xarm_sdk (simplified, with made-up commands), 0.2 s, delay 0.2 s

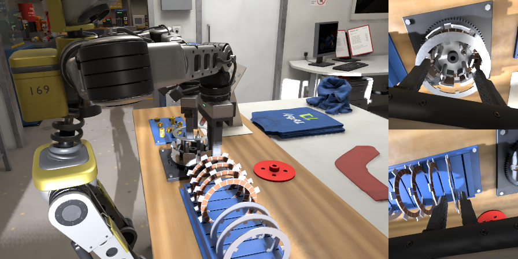R 287 -345 162, 0 0 -100, 18 98 0, 22. L 332 -112 112, 0 0 -100, 54 84 0, 79. Base. Camera -13 -915 468, 37 85 -37, 91 -41 -2
right.set_servo_cartesian([286.5, -344.8, 161.9, 179.8, -0.2, 169.9])
right.set_gripper_position(170)
left.set_servo_cartesian([331.6, -112.2, 112.4, -179.9, 0.1, 147.0])
left.set_gripper_position(607)
base.move(0.0, 0.0, 0.0)

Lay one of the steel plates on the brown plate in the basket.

right.set_servo_cartesian([287.9, -344.9, 142.7, 179.8, -0.2, 169.9])
left.set_servo_cartesian([331.3, -113.2, 74.2, -180.5, -0.4, 147.0])
left.set_gripper_position(625)
base.move(-0.1, 0.0, 0.0)
